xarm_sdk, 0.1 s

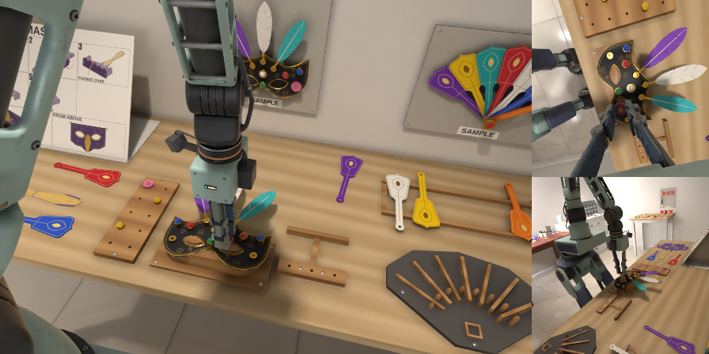R 373 -86 97, -1 1 -100, 100 -2 -1, 22. Camera -31 -232 615, 73 14 -67, 21 -98 3
arm.set_servo_cartesian([372.5, -86.3, 96.8, -179.6, -0.4, 89.1])
arm.set_gripper_position(136)

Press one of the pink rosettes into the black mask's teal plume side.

arm.set_servo_cartesian([375.8, -129.5, 90.8, -179.6, 0.0, 89.1])
arm.set_gripper_position(0)
